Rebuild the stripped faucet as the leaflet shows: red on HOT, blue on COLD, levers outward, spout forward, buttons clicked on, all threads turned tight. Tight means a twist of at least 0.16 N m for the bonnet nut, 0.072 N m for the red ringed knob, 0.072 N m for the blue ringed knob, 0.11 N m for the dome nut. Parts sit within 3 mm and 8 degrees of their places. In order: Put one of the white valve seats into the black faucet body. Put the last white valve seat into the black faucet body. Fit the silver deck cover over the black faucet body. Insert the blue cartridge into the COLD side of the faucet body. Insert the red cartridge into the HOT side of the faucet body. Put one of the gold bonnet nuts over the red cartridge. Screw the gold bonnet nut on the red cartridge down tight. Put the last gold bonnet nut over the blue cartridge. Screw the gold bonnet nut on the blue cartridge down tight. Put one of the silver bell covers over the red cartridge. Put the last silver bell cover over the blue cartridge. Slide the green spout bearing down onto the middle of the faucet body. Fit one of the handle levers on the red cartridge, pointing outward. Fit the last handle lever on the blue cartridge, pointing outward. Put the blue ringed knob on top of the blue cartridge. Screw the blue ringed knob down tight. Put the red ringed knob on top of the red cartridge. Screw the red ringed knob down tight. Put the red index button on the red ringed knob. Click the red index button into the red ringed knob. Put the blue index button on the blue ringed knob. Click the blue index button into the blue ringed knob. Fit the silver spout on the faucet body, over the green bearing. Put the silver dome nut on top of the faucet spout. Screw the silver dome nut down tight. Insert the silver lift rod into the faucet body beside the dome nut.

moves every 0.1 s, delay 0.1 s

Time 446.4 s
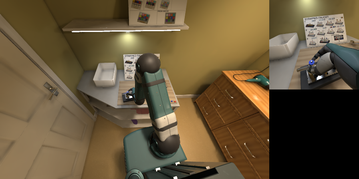C552 R485679380438574525535498594014t515526624i515568626m507544572e516556323 E488552

R494496503497458458500m500500502
R493497501503454461500
R494498498509452465500
R494500496515452468500
R495502495521453471500
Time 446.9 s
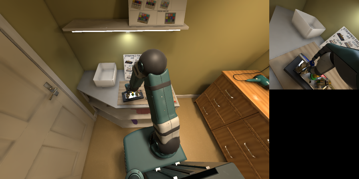C552 R484678380501600502459499591014t515526624i515568626m507543574e516549314 E488552

R496503493528455473500
R498504492535459476500
R500506491542465479500
R500505493536475484500
R500502496519489492500
